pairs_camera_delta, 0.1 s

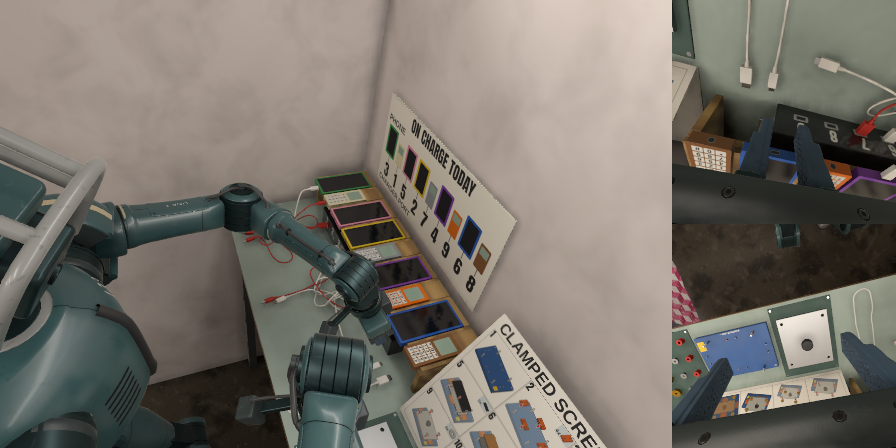R -19 294 567, -9 74 67, -33 -65 68, 110. L 82 225 909, 23 63 74, -38 -64 66, 23. Base. Camera 866, 9 -74 -67

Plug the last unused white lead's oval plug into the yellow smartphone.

R: position x=+0 y=+0 z=+0 | L: position x=+2 y=+37 z=+9 rotation rx=+0.1 ry=-0.2 rz=-0.8 | base forward=+0 left=+0 turn_left=+0.0
